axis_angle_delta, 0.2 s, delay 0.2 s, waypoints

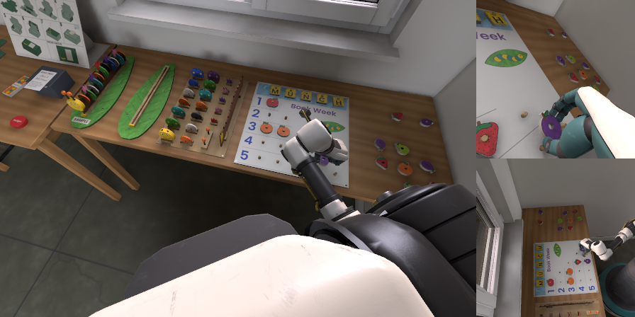R 302 -447 817, -1 -1 -100, -14 -99 1, 32, tips 15 22 124, 24 70 125, 6 68 125, -10 43 56, -22 42 51. Base. Camera 56 -22 1497, 46 -18 -87, -36 -93 0

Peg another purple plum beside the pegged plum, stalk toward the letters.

position: -0.1 -0.1 0.0; rotation: 0.06 -1.00 0.03 0.4; gripper: 1.7; thumb: 0.2 1.7 -0.4; index: -0.1 -0.8 -0.2; middle: 0.0 -0.6 -0.2; ring: 0.0 -0.1 0.1; little: 0.0 0.0 0.0
base: 0.2 1.6 -0.6
